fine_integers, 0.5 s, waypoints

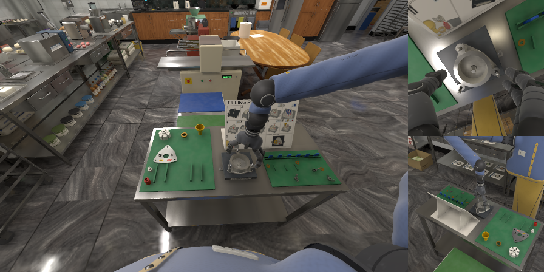R 555 -219 110, 1 0 -100, -50 -87 -1, 126, tips 0 -75 177, 15 74 178, -15 73 178. Base. Camera 136 -9 723, 68 -2 -73, -3 -100 0
55530,-21949,10996,-30336,8036,-132,12572,0,-7473,17674,1517,7362,17806,-1517,7335,17844,0,0,0

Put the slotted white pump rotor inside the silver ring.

55545,-21914,12049,-30353,8035,-86,12674,0,-7618,17677,1517,7451,17806,-1517,7472,17845,6,19,0
